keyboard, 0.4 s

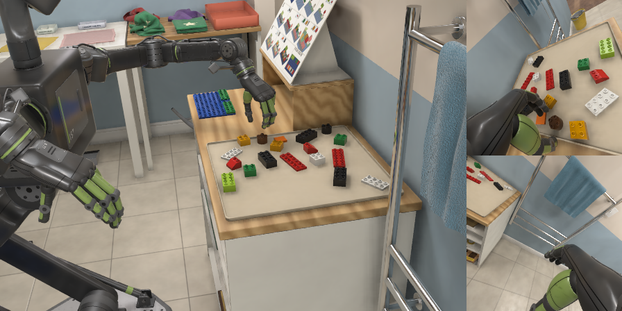R -271 437 656, 0 100 0, 100 0 -1, 96, tips 15 -12 123, 21 106 124, 4 106 125, -13 107 122, -28 104 102. L 35 608 1361, -1 100 0, -70 -1 71, 46, tips 15 -16 125, 23 -77 125, 6 -77 125, -10 -40 66, -21 -39 60. Base. Camera 679, -3 47 88, 100 6 0

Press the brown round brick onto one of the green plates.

L> d3 f21 s10 e1
